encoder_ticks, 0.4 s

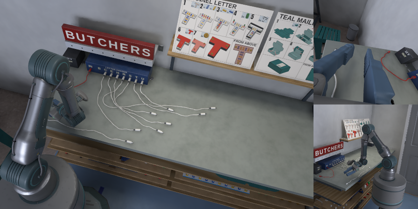R joints 15 39 142 -70 -68 166, 472 108 93, 52 77 -38, 86 -48 19, 31. Torso joints 167. Base. Camera -260 -477 1255, 57 1 -82, 12 -99 7
2219,2497,3663,1246,1269,3939,31,167,0,0,2048

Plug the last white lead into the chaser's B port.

2196,2581,3635,1091,1254,3898,34,167,0,0,2048
